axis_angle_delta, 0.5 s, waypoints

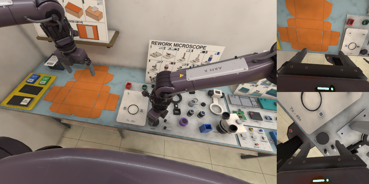R 378 -39 80, 0 0 -100, 87 -50 0, 86. L 474 352 265, 0 0 -100, -1 -100 0, 110. Base. Camera 127 14 665, 56 9 -82, 16 -99 0

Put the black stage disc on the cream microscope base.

right position: 0.0 0.1 -4.9; rotation: 0.75 -0.66 0.02 0.2; gripper: 7.1
left position: 0.0 0.0 0.0
base: 0.0 0.0 0.0
